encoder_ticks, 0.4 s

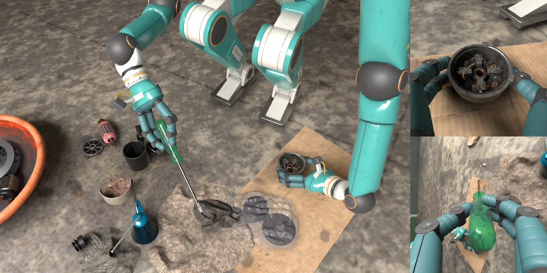R joints 42 11 -7 113 41 -67 107, 511 -5 281, 35 71 -61, 16 -69 -71, 13, tips 0 -15 145, 12 12 146, -12 17 146. L joints 48 27 1 27 78 -88 -70, 249 237 25, -35 -81 -47, -91 41 -2, 75, tips 0 48 146, 12 -44 147, -12 -44 147. Torso joints 18. Camera 828 325 846, -51 -36 -78, -54 84 -4
2523,2173,1972,3332,2518,1288,3261,13,0,-15,145,12,12,146,-12,17,146,2592,2355,2059,2358,2933,1043,1257,75,0,48,146,12,-44,147,-12,-44,147,18

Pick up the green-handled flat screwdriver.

2536,2179,1964,3335,2509,1268,3266,0,0,11,132,12,-8,136,-12,-12,131,2564,2356,2061,2419,2933,1035,1294,58,0,12,139,12,-13,141,-12,-16,141,18
